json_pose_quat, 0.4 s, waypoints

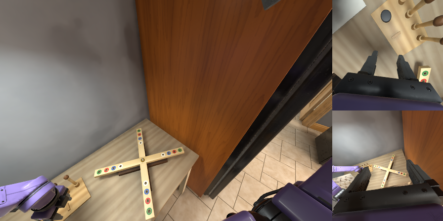R 343 -275 1607, 67 42 -61, 43 -89 -15, 94. L 371 365 936, 4 14 -99, 97 -25 1, 51. Base. Camera 131 -27 1564, 74 -24 -63, -31 -95 0
{"right": {"position": [0.343, -0.275, 1.607], "rotation": [0.163, -0.883, -0.166, -0.408], "gripper": 0.094}, "left": {"position": [0.371, 0.365, 0.936], "rotation": [0.044, -0.787, -0.612, -0.061], "gripper": 0.051}, "base": [0.000, 0.000, 0.000]}

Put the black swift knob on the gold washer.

{"right": {"position": [0.344, -0.275, 1.607], "rotation": [0.160, -0.885, -0.163, -0.406]}, "left": {"position": [0.373, 0.466, 0.906], "rotation": [0.006, -0.714, -0.700, -0.006]}, "base": [0.000, 0.000, -0.001]}
